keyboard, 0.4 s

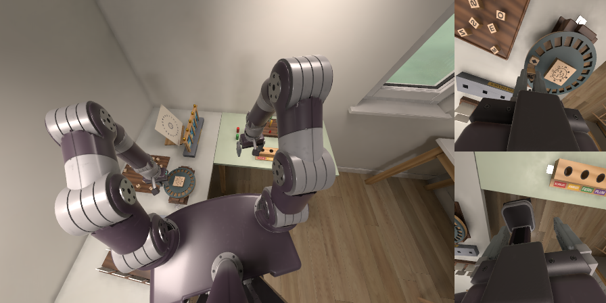R 107 636 384, 0 100 0, 97 0 23, 94. L -320 738 258, 0 100 0, 98 0 18, 16. Base. Camera 1645, 0 86 52, 100 0 0

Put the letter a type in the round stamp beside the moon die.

L> d2 f16 x16
